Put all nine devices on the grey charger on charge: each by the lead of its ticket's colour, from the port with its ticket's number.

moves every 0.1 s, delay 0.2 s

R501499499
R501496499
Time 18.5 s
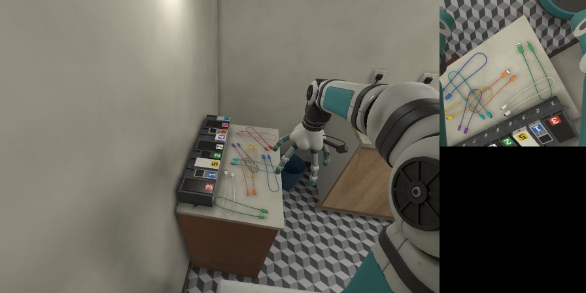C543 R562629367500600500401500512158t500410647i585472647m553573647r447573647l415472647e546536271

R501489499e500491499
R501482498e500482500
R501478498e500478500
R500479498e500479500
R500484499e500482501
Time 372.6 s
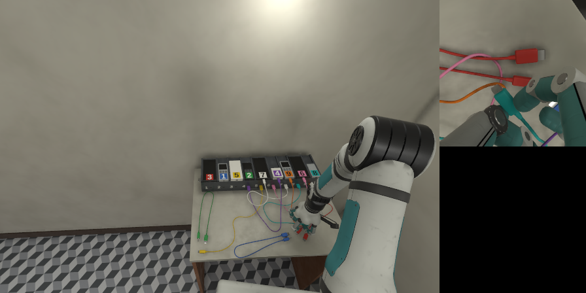C543 R587719354504600500400504509047t500528600i513497632m519527637r481527638l488497632e568564315

hold
Rm497496501r503496501
Rt500500501
Rm496494498r505494497
Rm495493496r505493496
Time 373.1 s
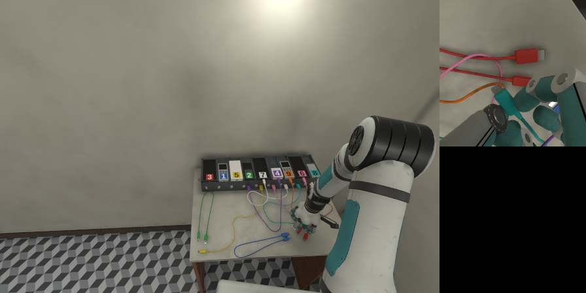C543 R587719354504600500400504509038t500528599i513497632m516522638r485521638l488497632e568564315

Rm495493496r505493495
Rt500500499m496494497r504494497
Rm496494498r504494497
Rm496494497r504495497
hold
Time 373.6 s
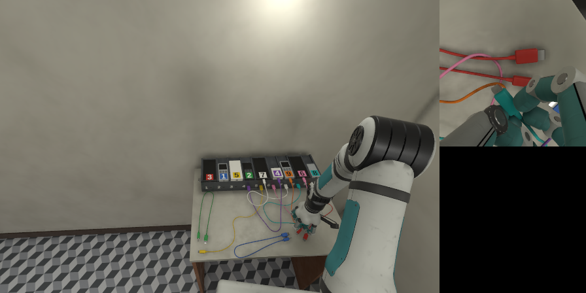C543 R587719354504600500400504509025t500528600i513497632m510514634r490513633l488497632e568564315

hold
Rt500500501m497496500r503496500
hold
hold
hold
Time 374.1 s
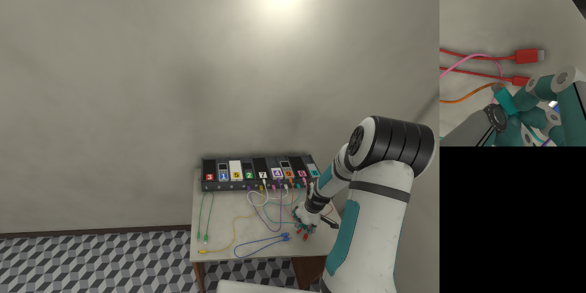C543 R587719354504600500400504509020t500528600i513496632m509510634r492510634l488496633e568564315

Rt500500499r503498498l507503495
Rm497498498
Rr504498498
hold
hold
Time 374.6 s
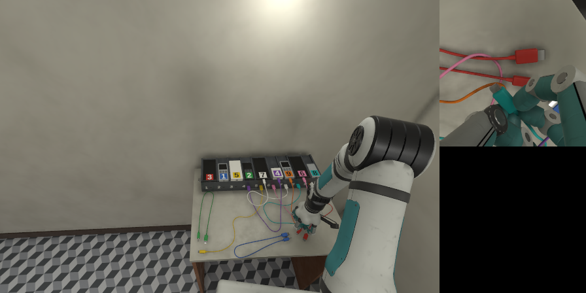C543 R587719354504600500400504509020t500528599i513496632m509510635r492509634l488496633e568564315

R503492501501508499500
R505485503502517499500
R508478505504529500500
R509474505504538500500
R510473506504542500500
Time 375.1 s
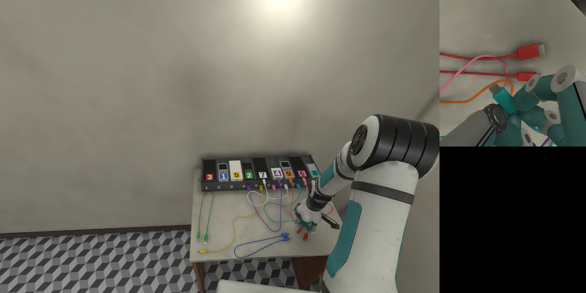C543 R589714355505600502406504534020t500528599i513496632m509510635r492510635l488496633e568560311

R510476507504543501500
R511480508504543501500
R512484509503543502500
R513489510503543502500
R515493512503543502500
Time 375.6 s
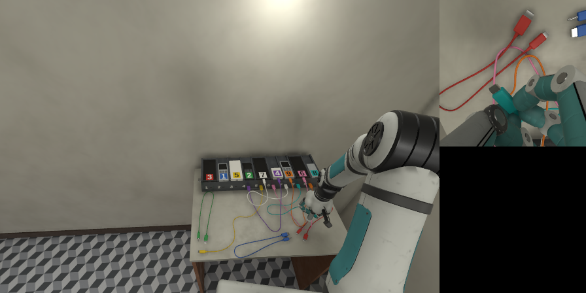C543 R594703359506600504453499588020t500528599i513496632m509510635r492510635l488496633e567555306

R515497512502543503500
R515499512502543503500
R514500512502543502500
R514500512502543502500
R514501512502543503500
